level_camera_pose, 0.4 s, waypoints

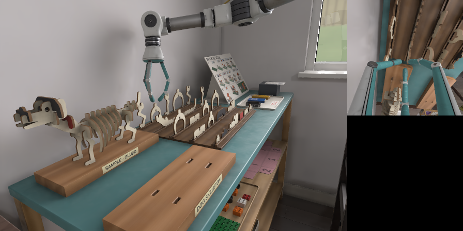R -85 203 907, -2 99 -17, 67 -11 -74, 23, tips 0 -18 200, 15 9 199, -16 9 200. Base. Camera 342, -1 29 96, 100 5 0
R479551477498599483567489426023t500500500i500500500m500500500 B500500500

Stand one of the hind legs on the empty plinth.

R465538478500600500585500448023
